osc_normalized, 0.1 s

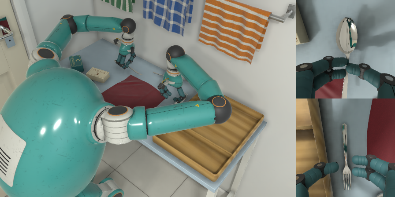R 464 -148 66, -1 0 -100, -7 100 0, 22, tips 0 -20 130, 12 19 130, -12 19 130. L 506 200 37, -4 8 -100, 100 8 -3, 0, tips 0 10 130, 12 -6 130, -12 -6 130. Base. Camera -295 -759 966, 52 52 -68, 71 -70 1

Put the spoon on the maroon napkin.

[0.000, 0.000, 0.000, 0.000, 0.000, 0.000, 0.64, 0.000, 0.000, 0.000, 0.000, 0.000, 0.000, 0.000, 0.000, 0.000, -0.020, -0.037, 0.024, 0.014, 0.006, 0.002, 1.00, 0.000, 0.000, 0.000, 0.000, 0.000, 0.000, 0.000, 0.000, 0.000, 0.000, 0.000, 0.000]
